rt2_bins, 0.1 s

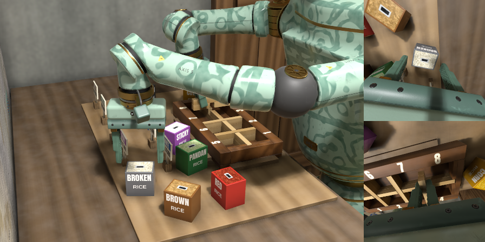R 417 -169 79, -25 1 -97, -2 -100 0, 11. L 664 81 92, 0 -1 -100, 93 -38 0, 74. Base. Camera 865 855 541, -32 -85 -42, -93 36 -1

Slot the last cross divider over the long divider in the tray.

0 128 128 125 128 128 128 255 128 128 128 128 128 128 84 128 128 128
